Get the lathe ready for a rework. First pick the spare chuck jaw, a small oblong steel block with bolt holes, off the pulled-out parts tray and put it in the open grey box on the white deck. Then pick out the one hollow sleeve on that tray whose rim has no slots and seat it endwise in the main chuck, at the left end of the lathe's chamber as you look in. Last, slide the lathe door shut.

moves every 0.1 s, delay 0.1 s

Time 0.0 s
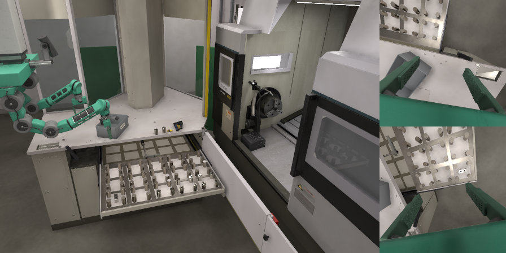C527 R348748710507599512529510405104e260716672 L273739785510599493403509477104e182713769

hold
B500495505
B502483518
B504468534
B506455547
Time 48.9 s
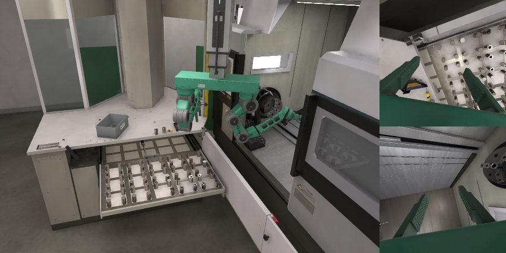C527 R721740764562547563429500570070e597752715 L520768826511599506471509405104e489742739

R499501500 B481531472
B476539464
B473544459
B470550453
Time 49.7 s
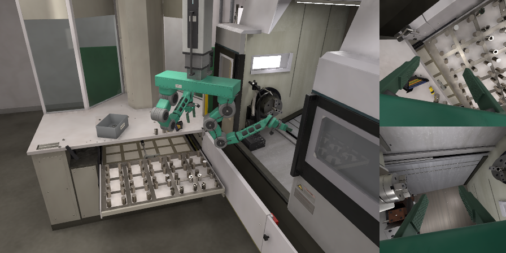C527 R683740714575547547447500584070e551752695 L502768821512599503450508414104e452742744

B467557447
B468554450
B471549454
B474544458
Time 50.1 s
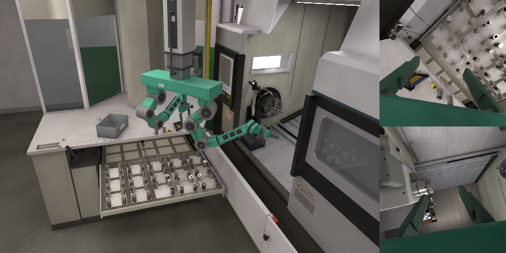C527 R650740686581547534461500592070e517752688 L489768820512599501437508423104e427742752

B477539463
B481531471
B485523479
B491515486
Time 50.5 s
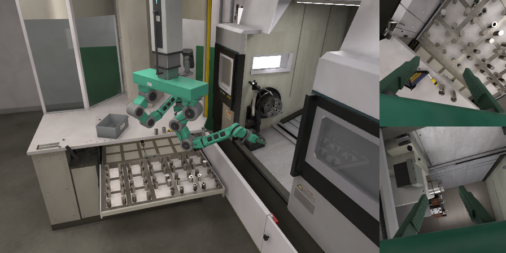C527 R625740669585547525471500596070e494752686 L480768821512599499429508430104e411742760

B496507493
hold
hold
hold
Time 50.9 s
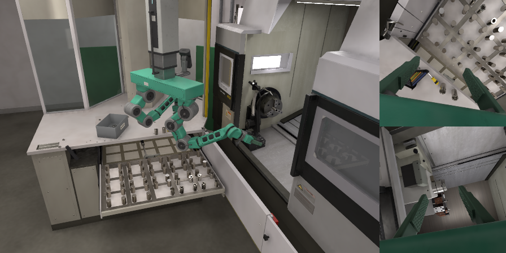C527 R619740666585547523474500597070e488752686 L478768821512599499427509432104e407742762

hold
hold
R504500488
R508500475
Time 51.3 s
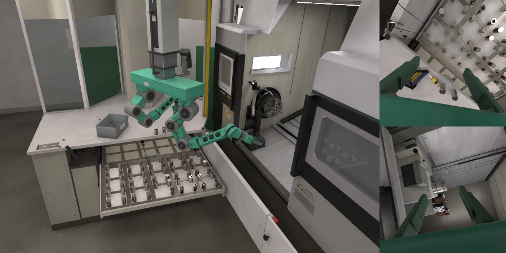C527 R620740666585547523474500597070e488752686 L479768821512599499427509432104e407742762

R513499461
R516499453
R518500447
R518500444
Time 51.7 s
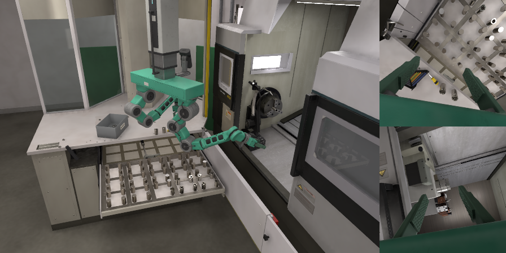C527 R624740653585547523474500597070e497752682 L478768821513599499427509432104e407742762

R518500444
R518500443500500500500
R518499444
R518499444
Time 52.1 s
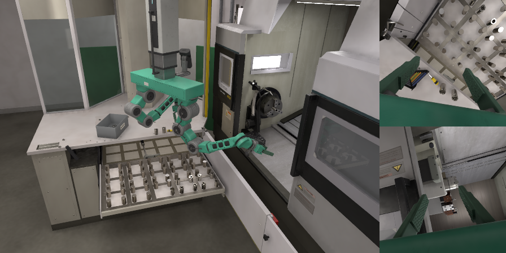C527 R630740630585547524473500596070e510750670 L478768821513599499427509432104e407742762

R518500444
R519500445
R523500450
R528501458
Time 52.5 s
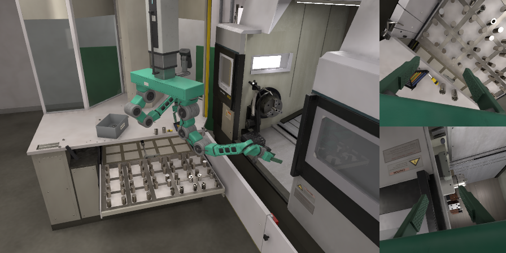C527 R637740608585547524473500596070e521743656 L478768821513599499427509432104e407742762

R535500476
R540501494
R539501506
R533501509
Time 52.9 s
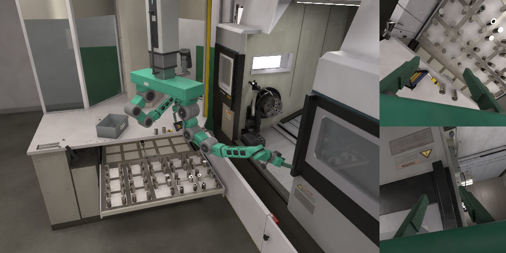C527 R650740597585547524473500596070e532735646 L478768821513599499427509432104e407742762

R527501509
R523501508
R519501507
R516500506
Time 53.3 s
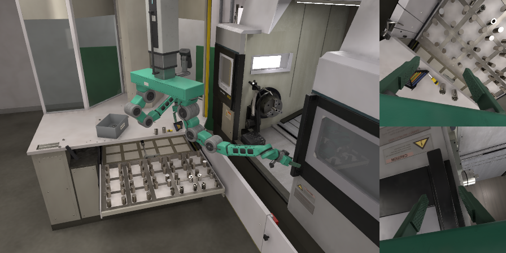C527 R661740600585547523473500596070e538732646 L479768821513599499427509432104e407742762

R510500504
hold
hold
R500499500500500500460
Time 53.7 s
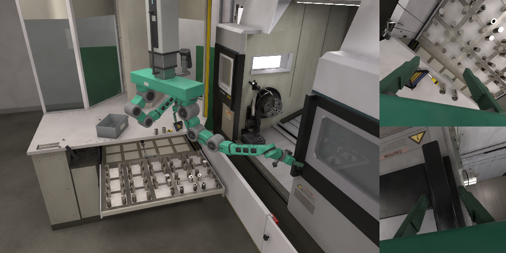C527 R666740601585547523474500596070e540730646 L479768821512599499427509432104e407742762

R501499500500500500460
R501500500500500500460
R500500500
hold
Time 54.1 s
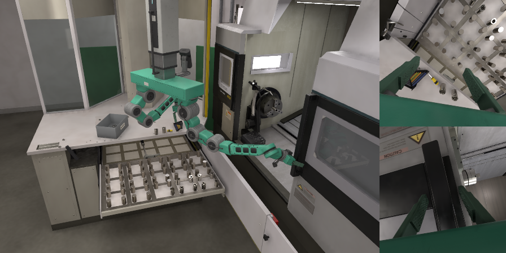C527 R666740601585547523474500596070e540730645 L478768821512599499427509432104e407742762

R500499500500500500460
R500500500500500500460
R500500500500500500460
R500500500500500500460
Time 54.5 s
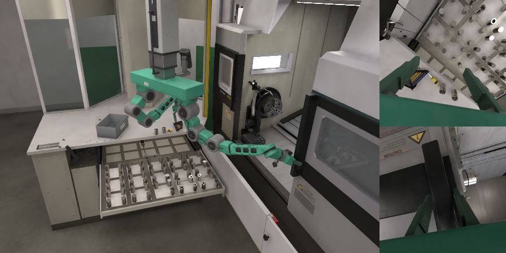C527 R666740601585547523474500596040e540730645 L478768821512599499427509432104e407742762

R500500499
hold
hold
hold
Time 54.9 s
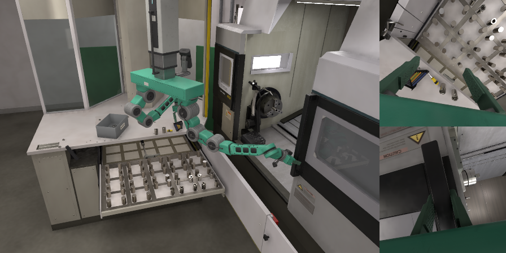C527 R666740602585547523473500596032e540730646 L478768821512599499427509432104e407742762

hold
R497500508
R494500517
R491500529
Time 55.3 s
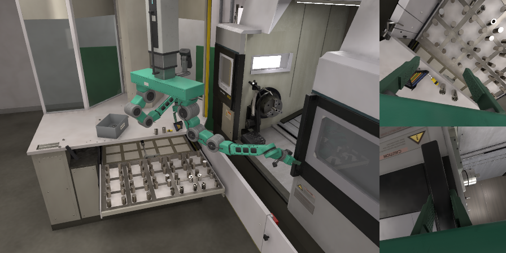C527 R666740602585547523474500596032e540731646 L479769821513599499427509432104e407742762

R488500538
R485500546
R484500550
R483500554
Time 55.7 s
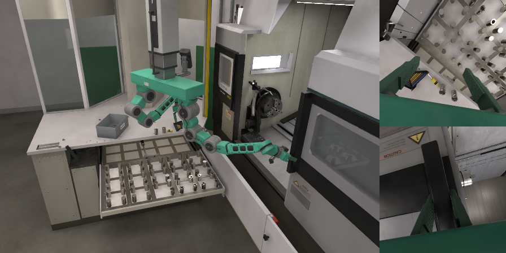C527 R662740613585547523474500597032e536736652 L479769821512599499427509432104e407742762

R483500556
R482500560
R481501564
R480501567
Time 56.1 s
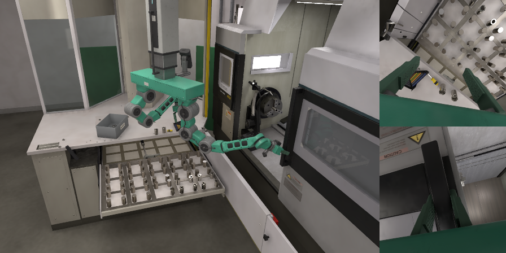C527 R657740633585547523474500597032e528743663 L479769821512599499427509432104e407742762

R480501568
R480501568
R480501568
R480501568
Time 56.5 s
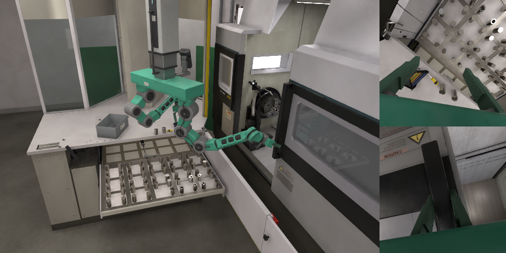C527 R651740656585547523474500597032e518748673 L479769821512599499427509432104e407742762

R480501568
R480501568
R480501568
R480501568
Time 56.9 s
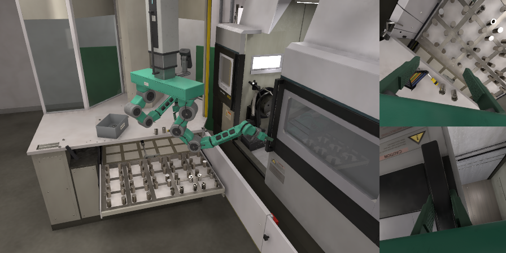C527 R644740678585547522474500597032e507751680 L479769821512599499427508432104e407742762

R480501569
R480502569
R480502570
R480502570
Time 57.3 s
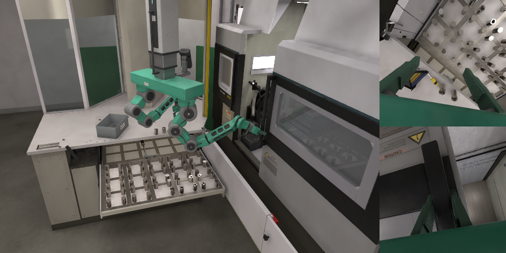C527 R638740701585547522475500597032e499752683 L479769820512599499427508432104e407742762

R480502570
R480502569
R480502569
R481502569
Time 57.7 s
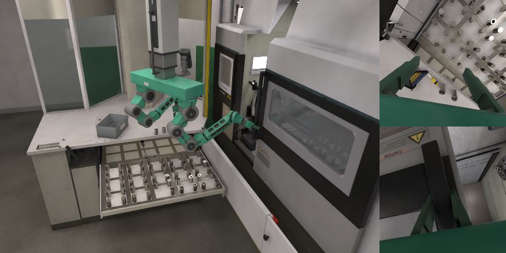C527 R631740724585547522475500597032e497752683 L479769821512599499427508432104e407742762

R481502569
R480502569
R480503570
R480503570
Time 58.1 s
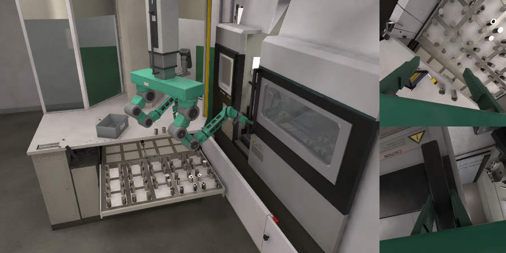C527 R625740747586547522475500597032e499752685 L479769821512599499427508432104e407742762

R481503570
R481503570
R481503570
R481503569
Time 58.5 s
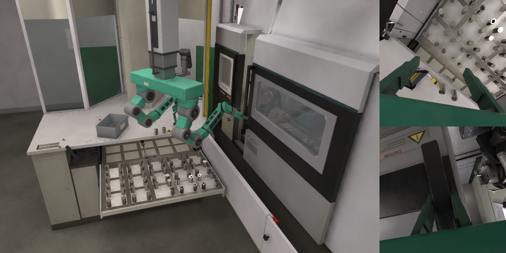C527 R618740770586547522475500597032e505751693 L478769821512599499427508432104e407742762

R481503569
R481503569
R481503570
R481503569
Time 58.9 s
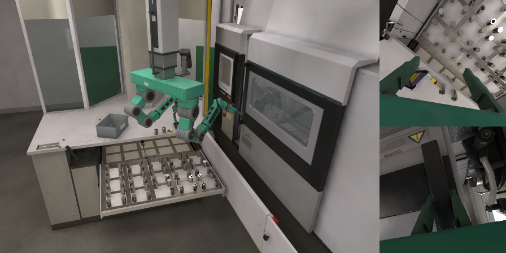C527 R612740793586546522475500597032e510748705 L478769820512599499427508432104e407742762

R482504567
R483504563
R485504558
R486504551
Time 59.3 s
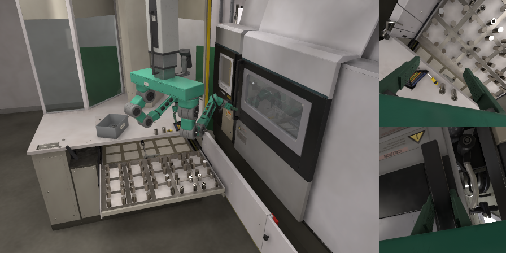C527 R606740816586546523474500597032e513742719 L478769821512599499427509432104e407742762

R488504546
R490504540
R491504536
R492504532
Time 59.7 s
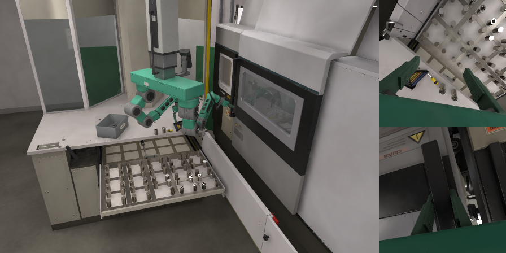C527 R601740831586547523474500597032e514735731 L478769821512599499427509432104e407742762

R494504528
R495504523
R497504518
R498504513
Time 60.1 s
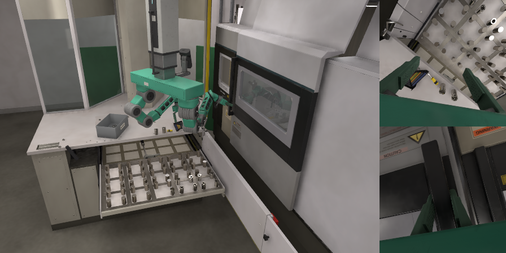C527 R599740840585547523474500597032e514730738 L478769821512599499427509432104e407742762

R499504510
R499504509
R500504509
R499504509
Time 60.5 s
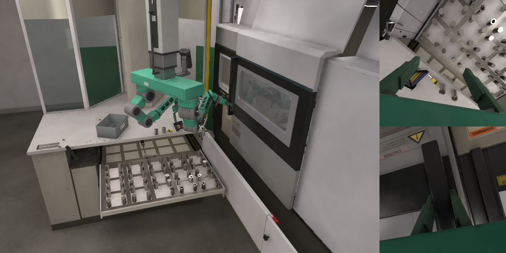C527 R599740842585547523474500597032e515728740 L478769821512599499427508432104e407742762

R499504509
hold
R500504508
hold
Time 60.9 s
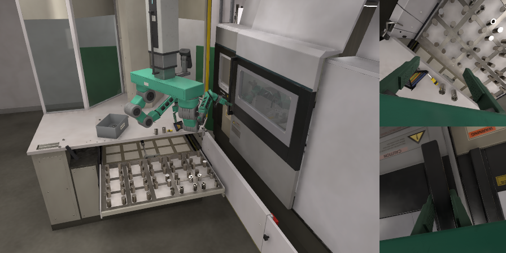C527 R598740842585547523474500597032e515728740 L478769821512599499427508432104e407742762

hold
R501504505
R501504503500499501526
R501504503
R501504503
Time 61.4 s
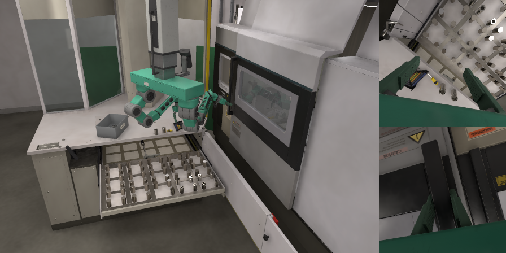C527 R598740842585547523474500596032e515728740 L478769821512599499427509432104e407742762

R501504503500500500500
hold
hold
hold
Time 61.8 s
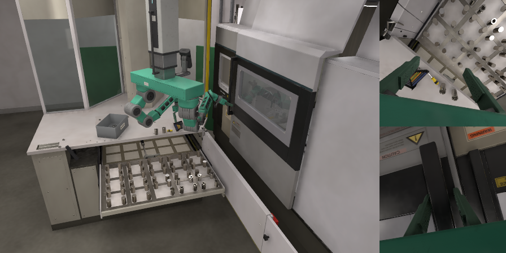C527 R599741843585547523473500596051e515728740 L478768821512599499427509432104e407742762

hold
R498500499
R489500496
R476500493
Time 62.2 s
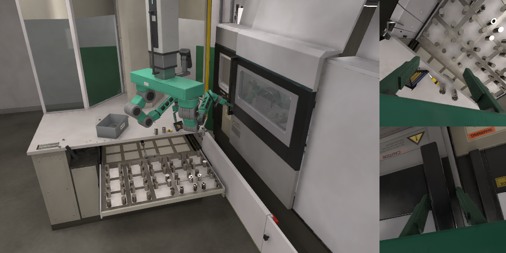C527 R598741843585547523473500596058e515728740 L479768821512599499427509432104e407742762

R462500489
R455500486
R453500485
R456500486
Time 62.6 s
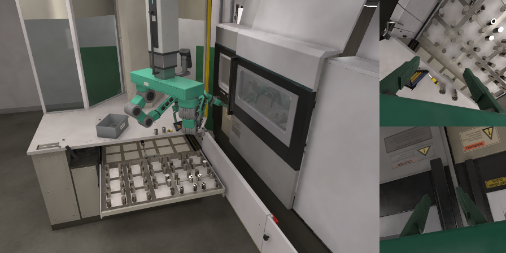C527 R583741838585547524473500596058e509734735 L478768821512599499427509432104e407742762

R465500489
R475500492
R487500496
R495500499
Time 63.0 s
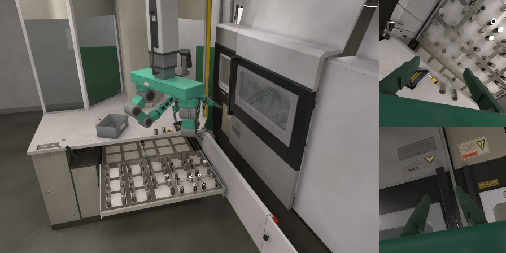C527 R570741835585547524473500596058e503738730 L478768821512599499427508432104e407742762

hold
hold
hold
hold
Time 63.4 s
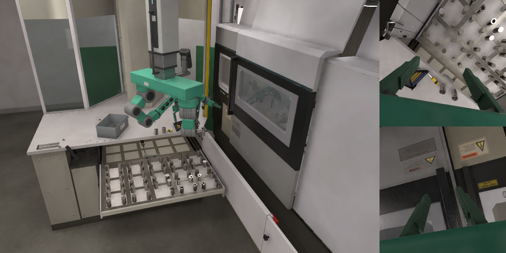C527 R570741835585547523473500596058e502738730 L478768821512599499427509432104e407742762

hold
hold
hold
hold
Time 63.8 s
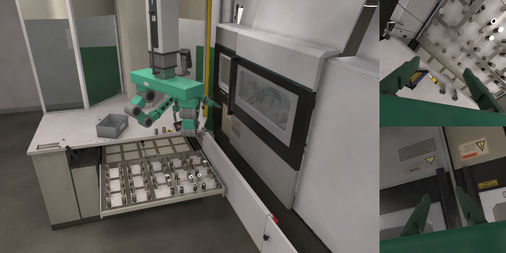C527 R570741835585547523473500596058e502738730 L478768821512599499427509432104e407742762

done
